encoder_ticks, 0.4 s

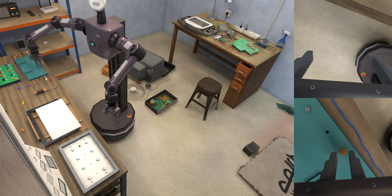R joints 29 80 -53 62 -65 2 24, 350 -635 808, 0 0 -100, -72 70 0, 22. L joints -49 121 13 96 -48 16 119, 439 455 897, 0 0 -100, 0 -100 0, 110. Torso joints 765. Base. Camera 1143 1180 2069, -61 -39 -69, -59 80 7
2383,2956,1443,2756,1307,2076,2319,22,1487,3430,2201,3135,1499,2234,3406,110,765,0,0,2048

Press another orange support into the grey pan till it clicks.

2376,2931,1437,2723,1326,2075,2303,22,1487,3430,2200,3135,1499,2233,3406,110,765,0,0,2048
